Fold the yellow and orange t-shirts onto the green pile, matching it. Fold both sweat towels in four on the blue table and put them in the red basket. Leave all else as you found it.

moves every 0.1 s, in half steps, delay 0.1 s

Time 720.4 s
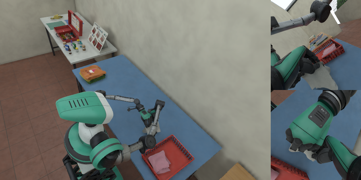C544 R565807470530585456453553571001t515536625i521552626m502552625r487547622l472549609e537766399 L545807457529585456453553571000t515463624i521447626m504449627r487451623l473451609e440783512

R500508500487500493500 L498510499488498491500
R500506500489500493500 L498510499489498493500
R499506502489498493500 L498508499489500493500
R500506500491500494500 L498506499491500494500
R500504500495500495500 L498506499495500497500
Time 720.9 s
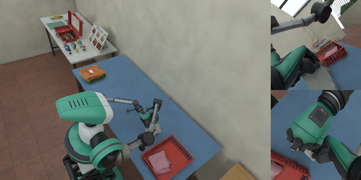C544 R565810470535577447457563564001t515536625i521552626m502552625r487547622l472549609e534765404 L546810457536577448457563564000t515463624i521447626m504449627r487451623l473451609e438789509

R500502500
hold
hold
hold
hold
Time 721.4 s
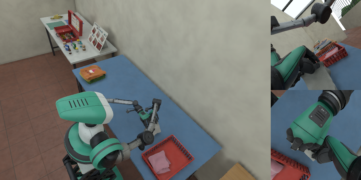C544 R565810470536577447458564564001t515536625i521552626m502552625r487547622l472549609e534765404 L546810457536577447457564564000t515463624i521447626m504449627r487451623l473451609e438789509

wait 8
R500506500 L498506499
R498516501 L498514501
R495520503498500501500 L498518501498500499500
R495518505 L497516505
R494512509 L496514507
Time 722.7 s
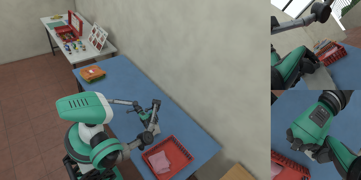C544 R564813470536576446457565563001t515536625i521552626m502552625r487547622l472549609e533766405 L545813457536576446458565563000t515463624i521447626m504449627r487451623l473451609e437791508

R493510511 L493510511
R490508516 L490508514e490496508
R487506519 L485506519
R484504523e489484520 L484504523
R483504525e489478520 L483504525
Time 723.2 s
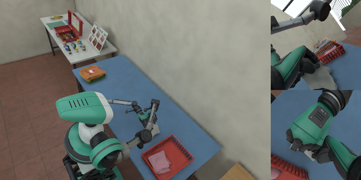C544 R561816474536576446457565563001t515536625i521552626m502552625r487547622l472549609e530765409 L543815461536576446457565563000t515463624i521447626m504449627r487451623l473451609e434791509

R483504525e486480521 L483504525
R484506523502498501500e484488521 L484506523
R484506521e484492521 L484504523502500501500
R486504521e482488520 L484504521
R487504519e480488522 L485504519
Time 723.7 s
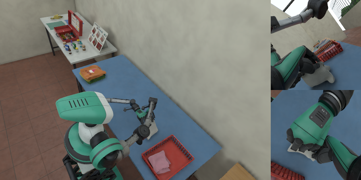C544 R557817480536577447457564563001t515536625i521552626m502552625r487547622l472549609e526761414 L539817467536577447457564564000t515463624i521447626m504449627r487451623l473451609e430790511

R487502517e480488522 L487504519499500502500
R487502517502500501500e480490520 L489504518
R490504516e480492520 L488504513
R492504514e478490521 L490502514502500501500
R490502514e475490522 L490502514
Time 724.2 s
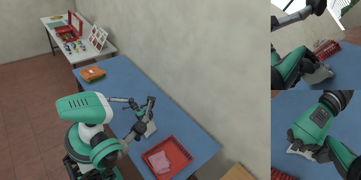C544 R554818485536577447456563564001t515536625i521552626m502552625r487547622l472549609e521758419 L536818472535577447457563564000t515463624i521447626m504449627r487451623l473451609e428789512

Re486492515
hold
R502500501
L500500500
hold
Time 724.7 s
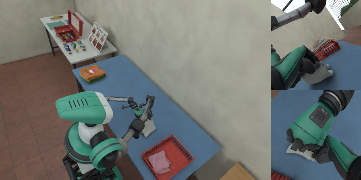C544 R554818486536577448457563564001t515536625i521552626m502552625r487547622l472549609e518757421 L535818473535578448457563564000t515463624i521447626m504449627r487451623l473451609e427789512

hold
R498498499499500502500
R497502503503500503500 L495502503503500503500
R494504507507500504500 L494506509507500504500
R494506509509502506500 L493508513509500506500
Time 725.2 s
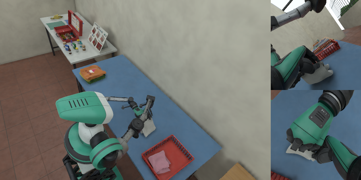C544 R553819487535579449456562565001t515536625i521552626m502552625r487547622l472549609e519758421 L534819474534579449456562565000t515463624i521447626m504449627r487451623l473451609e427788513

R491506510511500507500 L491508510509500506500
R491510512511500507500 L491508512511498507500
R491512512511500507500 L491510512513498507500
R491512512512500509500e510504492 L490510514513500507500
R491512512513500507500e516504488 L490512514513500507500
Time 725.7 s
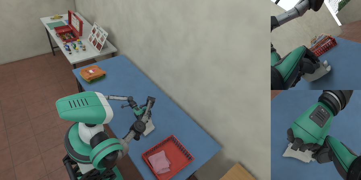C544 R551821490529585456452553570001t515536625i521552626m502552626r487547622l472549609e521760419 L532822477530585456452553570000t515463624i521447626m504449627r487451623l473451609e426786515

R493514513513502507500e514506487 L492514514512500509500
R491516512512500509500e511508490 L491516512512500509500
R491518512512500509500e508510492 L491518512513500507500
R493518513513500507500e504512493 L491518512513500507500
R491520512513500507500e502514494 L491520512511500507500
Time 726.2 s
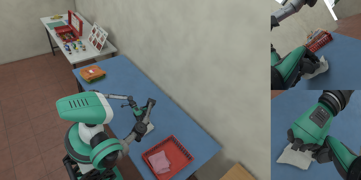C544 R548826493523591465449541575001t515536625i521552626m502552626r487547622l472549609e524762416 L530826481523591466449541575000t515463624i521447626m504449627r488451622l473451609e426783516

R491520510511500507500e502516494 L491520512511500507500
R493522511511500507500m503487493e502514494 L493520511511500507500
R496520509511500507500e503512495 L494518509511500507500
R496518507511500507500e504510493 L496518509511500507500
R494518507511500507500e504510493 L494518507511500507500
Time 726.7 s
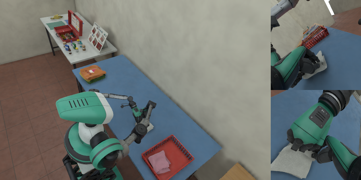C544 R546831497517595474447531579001t517537625i522553626m509553626r487547622l472549609e524765415 L528831484517595474447531579000t515463624i521447626m504449627r488451622l473451609e427782517

R495516505509500506500 L495516505509500506500
R497516505509500504500 L497514505507498506500
R497516505509500504500 L497516505507498504500
R497516503507500506500 L497514503507500504500
L498508501505500503500
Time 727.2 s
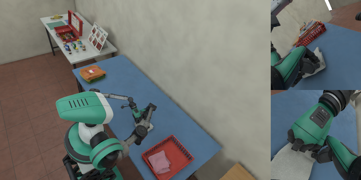C544 R545836498512598482446522581001t517537625i522553626m509553627r487547622l472549609e524768414 L526836486513597481445523580000t515463624i521447626m504449627r488452622l473451609e427781517

R499502502502500501500
hold
hold
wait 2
L498502499
hold
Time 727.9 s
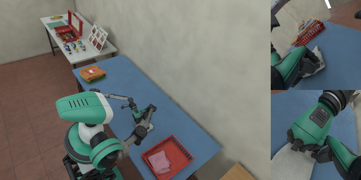C544 R545836499512598483445521581001t517537625i522553626m509553627r487547622l472549609e524768414 L526836486512598483445521581000t515463624i521447626m504449627r488452622l473451609e428781517

hold
hold
R503492497498500499500 L502492499499500498500
R504484493497500497500 L505484495497500497500
R506478493495500497500 L506478493495500497500
R506478491493500496500 L504476491493502496500
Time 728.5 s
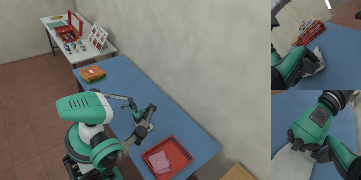C544 R545834498513597481446523581001t517537625i522553626m509553627r487547622l472549609e526767413 L527835485513597481445523580000t515463624i521447626m504449627r488452622l473451609e427781517

R506476491493500496500 L504476491493502496500
R504476491493500494500 L504478491493500496500
R504476491493500494500 L507476489493500494500
R505476489493500496500 L504476491493500494500
R505476489493500496500 L504474491493500496500e499494504
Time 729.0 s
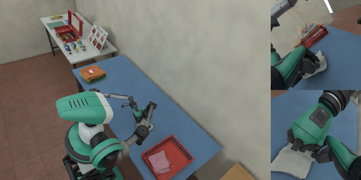C544 R547829495517595475447530579001t517537625i522553626m509553626r487547622l472549609e528764412 L528829483517595475447530579000t515463624i521447626m504449627r488452622l473451609e427782517

R505474489493500494500 L504474491493500496500r501506497e499494504
R505472489491500494500 L505472489491500494500e498496501
R506468487491500496500 L504470486491500494500
R504466486491500496500 L504466486491500494500
R502466484491500494500 L502466486491500496500
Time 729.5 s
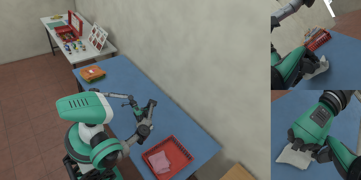C544 R548821492521593469449538577001t517537625i522553626m509553626r487547622l472549609e529760411 L530821480521592469449538577000t515463624i521447626m504449627r487452622l473451609e427781518

R502466484491498494500 L502466484491500496500
R502466484489500493500 L501466482489500493500
R501470482489500493500 L501472480489500493500
R499474479489500493500 L499476479489500493500
R502480476489500493500 L502480476489500493500
